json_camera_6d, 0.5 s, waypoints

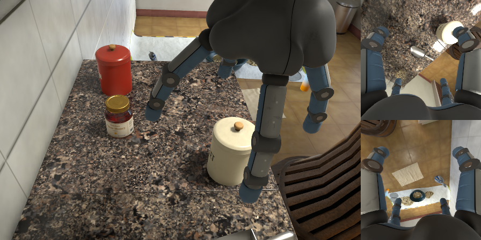R 308 -617 1144, -16 72 67, -57 -62 54, 195, tips 0 -110 179, 109 0 179, 0 109 179, -109 0 179. L 74 -4 371, -12 69 71, -1 -71 70, 195, tips 0 110 179, 110 0 179, 0 -110 179, -110 0 179. Camera 554, 6 -74 -67
{"right": {"position": [0.308, -0.617, 1.144], "rotation": [-0.809, 0.299, -0.507, -0.567, -0.624, 0.538], "gripper": 0.195, "thumb": [0.000, -0.110, 0.179], "index": [0.109, 0.000, 0.179], "middle": [0.000, 0.109, 0.179], "ring": [-0.109, 0.000, 0.179]}, "left": {"position": [0.074, -0.004, 0.371], "rotation": [-0.993, -0.078, -0.092, -0.008, -0.715, 0.699], "gripper": 0.195, "thumb": [0.000, 0.110, 0.179], "index": [0.110, 0.000, 0.179], "middle": [0.000, -0.110, 0.179], "ring": [-0.110, 0.000, 0.179]}}

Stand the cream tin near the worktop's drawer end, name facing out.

{"right": {"position": [0.308, -0.617, 1.144], "rotation": [-0.809, 0.299, -0.507, -0.567, -0.624, 0.538], "gripper": 0.195, "thumb": [0.000, -0.110, 0.179], "index": [0.109, 0.000, 0.179], "middle": [0.000, 0.109, 0.179], "ring": [-0.109, 0.000, 0.179]}, "left": {"position": [0.082, -0.010, 0.401], "rotation": [-0.987, -0.024, -0.160, -0.101, -0.682, 0.725], "gripper": 0.174, "thumb": [0.000, 0.098, 0.179], "index": [0.096, 0.000, 0.179], "middle": [0.000, -0.096, 0.179], "ring": [-0.096, 0.000, 0.179]}}
